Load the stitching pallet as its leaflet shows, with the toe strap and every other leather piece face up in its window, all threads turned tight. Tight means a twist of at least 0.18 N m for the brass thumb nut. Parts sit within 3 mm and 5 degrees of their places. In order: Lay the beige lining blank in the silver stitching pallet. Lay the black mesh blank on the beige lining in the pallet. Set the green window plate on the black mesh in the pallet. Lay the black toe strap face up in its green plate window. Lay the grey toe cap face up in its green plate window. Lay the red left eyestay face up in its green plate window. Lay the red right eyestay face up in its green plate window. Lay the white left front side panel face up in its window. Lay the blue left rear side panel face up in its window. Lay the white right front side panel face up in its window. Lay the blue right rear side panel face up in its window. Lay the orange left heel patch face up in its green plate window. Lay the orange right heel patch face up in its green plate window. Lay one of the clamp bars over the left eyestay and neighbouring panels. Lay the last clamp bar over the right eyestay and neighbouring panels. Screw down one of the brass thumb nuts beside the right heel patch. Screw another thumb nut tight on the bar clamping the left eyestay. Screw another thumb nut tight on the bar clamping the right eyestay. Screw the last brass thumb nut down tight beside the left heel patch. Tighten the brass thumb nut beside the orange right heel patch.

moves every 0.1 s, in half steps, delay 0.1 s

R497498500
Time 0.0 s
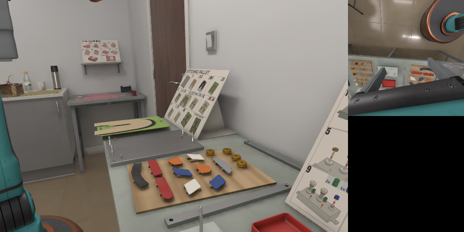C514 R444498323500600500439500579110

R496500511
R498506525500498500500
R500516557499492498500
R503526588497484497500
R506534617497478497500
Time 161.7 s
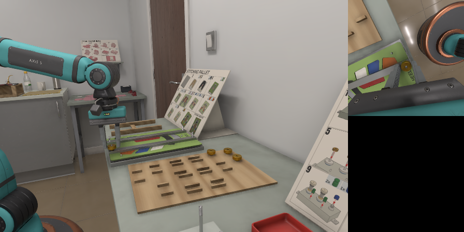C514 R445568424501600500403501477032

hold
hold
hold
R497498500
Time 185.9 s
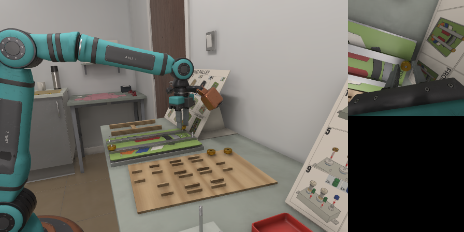C514 R506567472500600501564500577032

R497498500500590500500
R498498501500626500500
R498498501500638500500
R498498501498640501500
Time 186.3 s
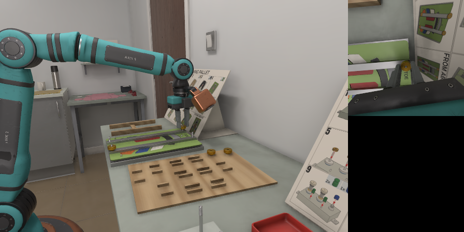C514 R506567472500600501592500538026

R498498501498642501500
R498498501498642501500
R498498501500642500500
R498500501500642500500
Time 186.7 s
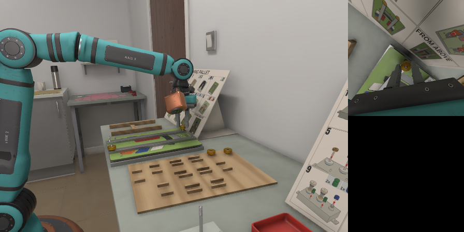C514 R506567472500600500592500460026

R498500501500634500500
R498500501500596500500
R498498501500554500500
hold
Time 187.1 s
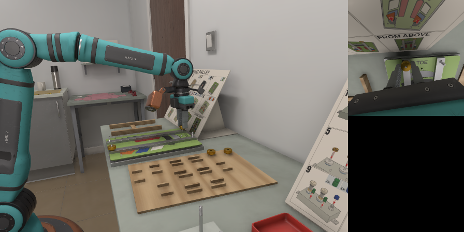C514 R506567472500600500546499411026

hold
hold
hold
R498498501502454499510
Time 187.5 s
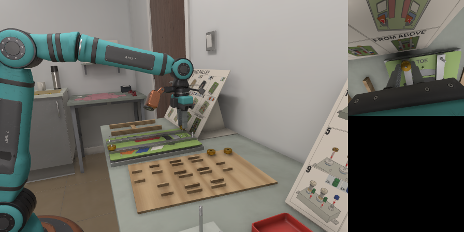C514 R506567472500600499541500409026

R498498501502408499506
R497498500500374500500
R496498501500362500500
R496498501500358500500
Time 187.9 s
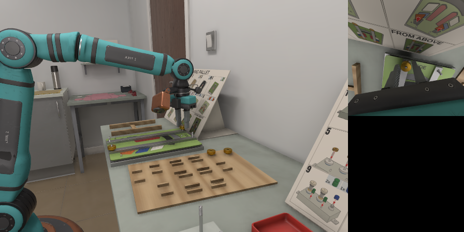C514 R506568472500600500579500438032

R497498500500358500500
R497496500500358500500
R497496500500358500500
R497496500502358499500
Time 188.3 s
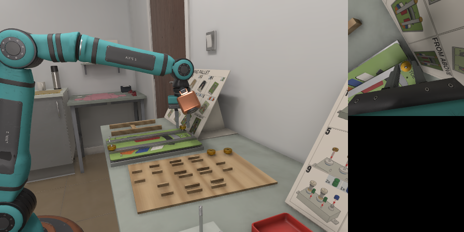C514 R506568472499600500599501514032

R497498500502366499500
R497498500500404497500
R497498500500446497500
hold
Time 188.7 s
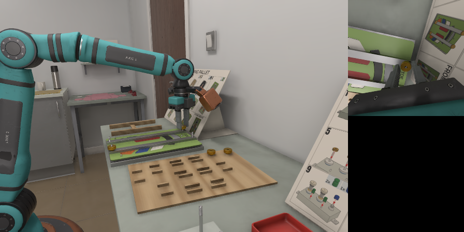C514 R506568472499600500568500573032

hold
R498496501
hold
R498496501500524500489
R497498500500568500500
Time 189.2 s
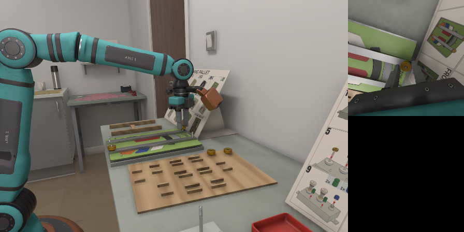C514 R506568472500600500564500577032

R497498500500608500500
R497498503500632500500
R497496503500640500500
R497496503500642500500
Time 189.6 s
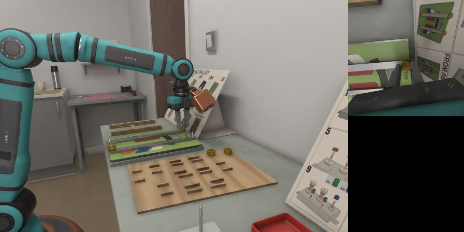C514 R506568472500600501592500538026

R498496501500642500500
R498496501501642502500
R498496501501642502500
R498496501501642502500
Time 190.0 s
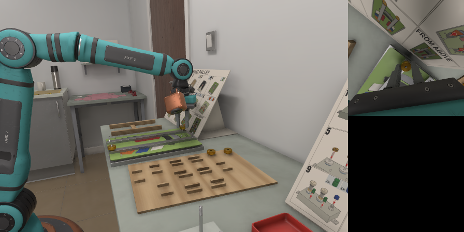C514 R506568472501600500591499460026

R497496500500618500500
R496496501500574500500
hold
hold
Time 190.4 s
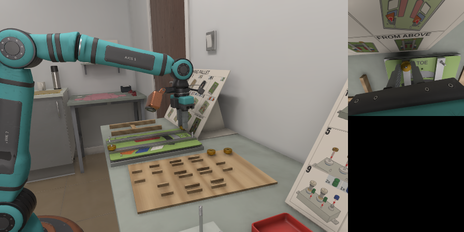C514 R506568472501600500545500411026

hold
hold
R497496503501456502510
R497496503501410502506
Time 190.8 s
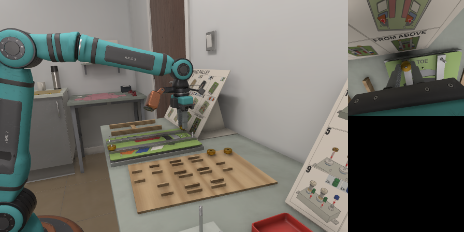C514 R506568472501600500541500409026

R497496500500374500500
R499498498500362500500
R497498500499358498500
R497498500500358500500
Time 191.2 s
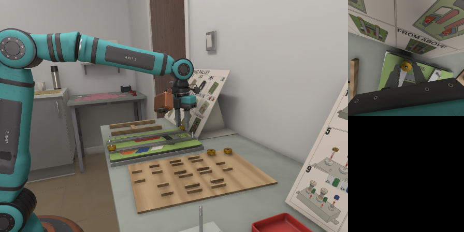C514 R506568472500600500584500446032

R497496500500358500500
R497496500502358499500
R498496501500358497500
R498496501500366497500
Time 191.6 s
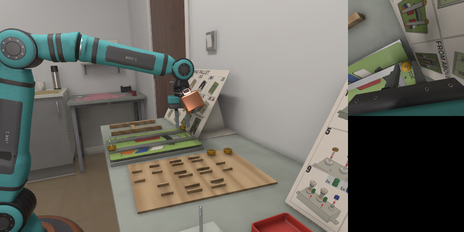C514 R506568472499600500597501524032

R497496500499404498500
R497498500500446500500
hold
hold
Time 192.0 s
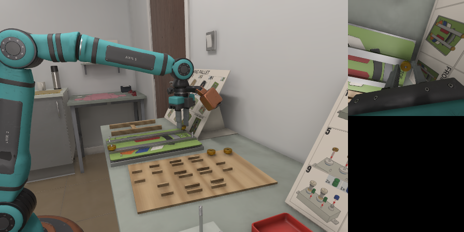C514 R506567472499600500566501575032

hold
hold
R497496500502546499489
R497496500500590500500
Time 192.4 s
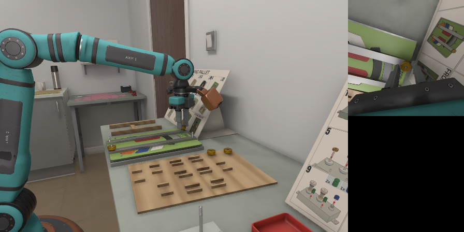C514 R506568472499600500565500576032

R497496500500626500500
R497496500500638500500
R497496500499642498500
R497496500500642500500
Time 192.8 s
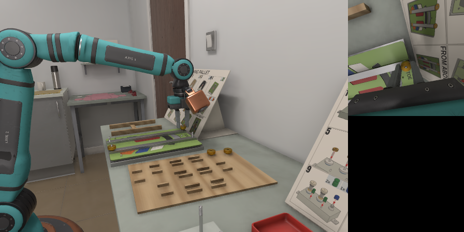C514 R506568472500600501598500519026

R497498500498642501500
R496498501500642500500
R496498501498642501500
R496498501501634502500
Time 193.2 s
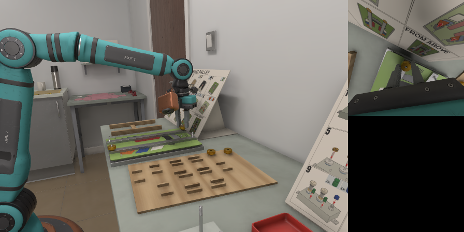C514 R506568472501600500582499442026

R496498501501596502500
R496496501501554502500
hold
hold
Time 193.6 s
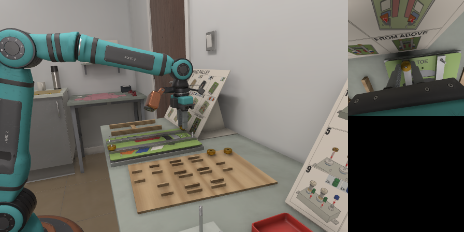C514 R506568472501600500542499409026

hold
hold
R496496501500454500510
R496496501501408502506
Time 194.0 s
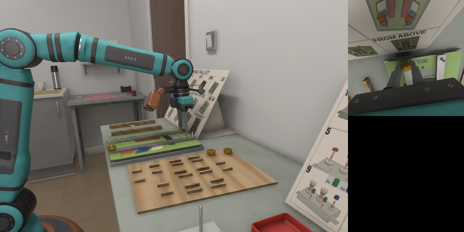C514 R506568472501600500541500409027

R497498500500374500500
R500500500500362500500
R498498501500360500500
R498496501500358500500
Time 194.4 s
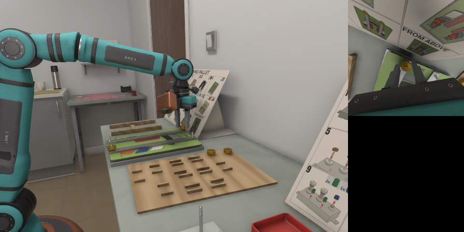C514 R506568472500600500589500455032

R497496500500358500500
R497496500500358497500
R497498500500358497500
R497496500502366499500
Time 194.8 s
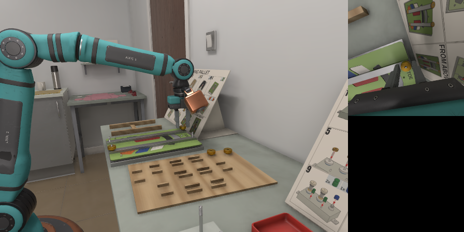C514 R506568472499600500594500533032

R497498500500402500500
hold
hold
hold
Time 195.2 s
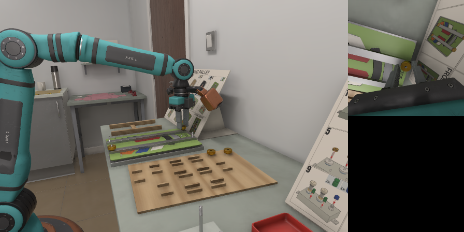C514 R506568472499600500565501576032

hold
hold
R498496501500544500489
R498496501500590500500
R497496500499624498500
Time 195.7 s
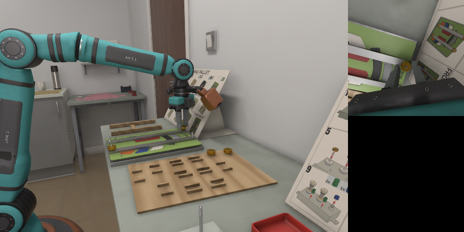C514 R506568472499600500568500574032

R497496500499638498500
R497496500499640498500
R497496500500642500500
R497496500500642500500
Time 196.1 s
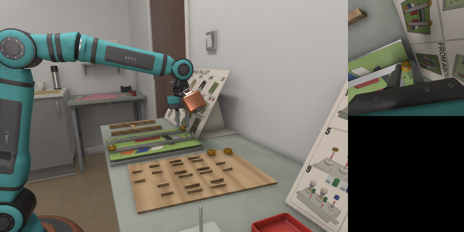C514 R506568472500600500600500510026

R496496501501642502500
R496496501501642502500
R496496501501634502500
R496496501501596502500
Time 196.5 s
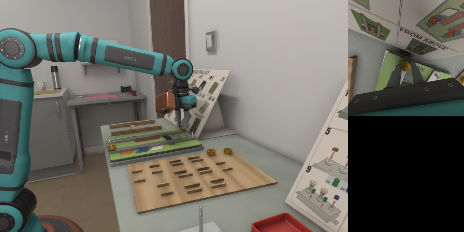C514 R506568472501600500576500435026

R496496501501554502500
hold
hold
hold
